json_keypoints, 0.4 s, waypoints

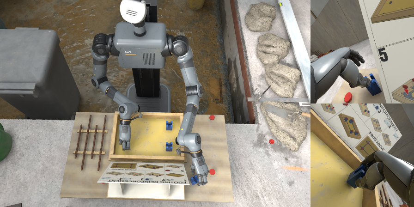R 558 -84 246, 34 -14 -93, 94 6 33, 35, tips 17 19 124, 26 71 125, 6 71 124, -14 43 56. L 748 322 286, 39 -1 -92, -82 -46 -34, 53, tips 17 -12 124, 27 -81 125, 6 -81 125, -13 -40 67. Base. Camera 966 120 1609, -45 -2 -89, -3 100 -1
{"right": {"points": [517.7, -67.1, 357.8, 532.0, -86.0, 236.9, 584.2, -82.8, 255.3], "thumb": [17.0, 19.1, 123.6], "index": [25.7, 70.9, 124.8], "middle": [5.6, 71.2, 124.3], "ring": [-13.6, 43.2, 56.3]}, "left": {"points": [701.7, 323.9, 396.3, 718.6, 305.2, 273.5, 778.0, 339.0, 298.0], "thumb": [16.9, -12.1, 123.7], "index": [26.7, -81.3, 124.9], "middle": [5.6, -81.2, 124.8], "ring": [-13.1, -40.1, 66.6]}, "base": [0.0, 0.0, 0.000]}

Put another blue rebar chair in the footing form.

{"right": {"points": [517.7, -67.3, 345.8, 539.1, -85.6, 227.4, 577.2, -83.3, 240.8], "thumb": [19.2, 40.1, 118.6], "index": [24.8, 60.4, 122.6], "middle": [5.6, 61.7, 121.3], "ring": [-13.4, 42.7, 56.6]}, "left": {"points": [701.1, 324.6, 396.7, 718.0, 306.3, 273.8, 777.5, 339.9, 298.5], "thumb": [16.9, -11.5, 123.2], "index": [27.0, -82.2, 124.9], "middle": [5.6, -81.8, 124.3], "ring": [-13.2, -40.4, 65.9]}, "base": [0.1, 0.0, 0.000]}
